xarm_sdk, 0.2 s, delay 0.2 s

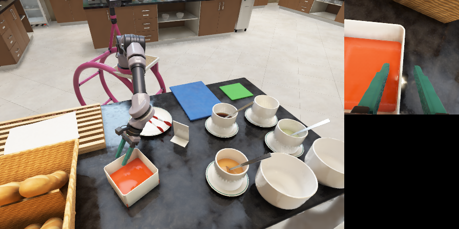R 668 -814 86, -22 -51 -83, -92 39 0, 45. Camera 1103 -1203 801, -33 69 -65, 90 43 0
arm.set_servo_cartesian([667.7, -813.7, 85.7, 179.8, -34.0, -113.0])
arm.set_gripper_position(478)

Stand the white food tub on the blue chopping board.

arm.set_servo_cartesian([666.0, -820.0, 71.7, 179.9, -34.1, -113.0])
